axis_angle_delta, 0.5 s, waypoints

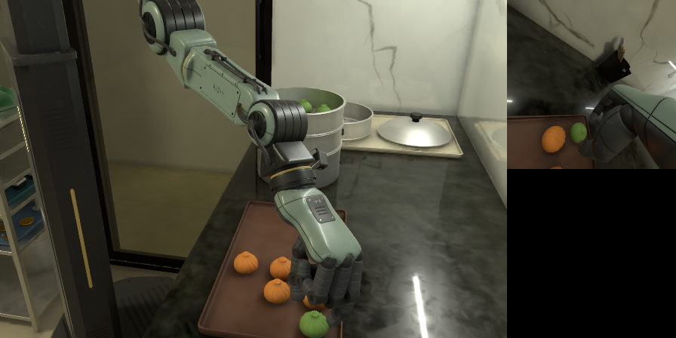R 95 -733 871, -21 -5 -98, 13 -99 2, 29, tips 20 23 149, 20 90 150, 8 52 89, -13 49 79. Base. Camera -247 -1131 1336, 46 77 -44, 86 -52 0

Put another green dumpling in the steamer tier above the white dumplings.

position: 0.0 0.0 -3.0; gripper: 3.0; thumb: 0.0 0.0 0.0; index: 0.0 0.0 0.0; middle: 0.0 0.0 0.0; ring: 0.0 0.0 0.0
base: 0.0 0.0 0.0
